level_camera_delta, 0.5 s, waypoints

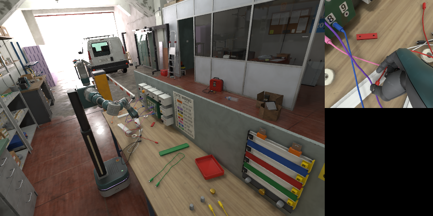R -369 791 1496, 2 84 55, 66 40 -64, 16, tips 14 25 124, 15 69 126, 7 43 74, -10 40 65, -21 39 59. Base. Camera 1763, -5 44 90, 99 11 0

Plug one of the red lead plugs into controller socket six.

R496518474494443504501t500499500i500501500m500500499r500500501l500500499 B500500500
